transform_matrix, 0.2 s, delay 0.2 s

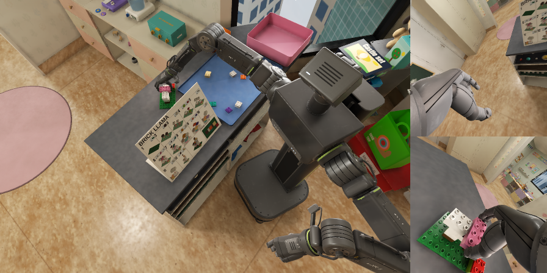R 431 -652 83, 1 1 -100, 91 -41 1, 58, tips 13 4 105, 20 75 105, 6 75 105, -8 35 47, -18 34 43. L 381 299 361, 0 0 -100, -97 26 0, 30, tips 13 -10 104, 12 -69 105, 5 -37 63, -8 -34 55, -17 -32 50. Base. Camera 555 240 1157, -16 -42 -89, -89 45 -6
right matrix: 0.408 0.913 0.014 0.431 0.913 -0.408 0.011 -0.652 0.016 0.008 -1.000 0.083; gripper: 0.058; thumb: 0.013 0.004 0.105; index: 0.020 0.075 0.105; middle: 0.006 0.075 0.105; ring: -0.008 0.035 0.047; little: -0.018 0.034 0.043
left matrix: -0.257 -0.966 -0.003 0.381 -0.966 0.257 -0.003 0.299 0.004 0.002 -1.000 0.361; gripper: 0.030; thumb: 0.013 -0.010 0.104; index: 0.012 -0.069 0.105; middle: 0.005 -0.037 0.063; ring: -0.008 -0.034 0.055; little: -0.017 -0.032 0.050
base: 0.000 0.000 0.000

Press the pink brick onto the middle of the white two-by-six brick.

right matrix: 0.409 0.913 0.015 0.431 0.913 -0.409 0.011 -0.652 0.016 0.009 -1.000 0.081; gripper: 0.043; thumb: 0.014 0.027 0.102; index: 0.019 0.063 0.105; middle: 0.006 0.063 0.104; ring: -0.008 0.035 0.048
left matrix: -0.257 -0.966 -0.004 0.381 -0.966 0.257 -0.004 0.299 0.005 0.002 -1.000 0.361; thumb: 0.012 -0.010 0.105; ring: -0.008 -0.034 0.054
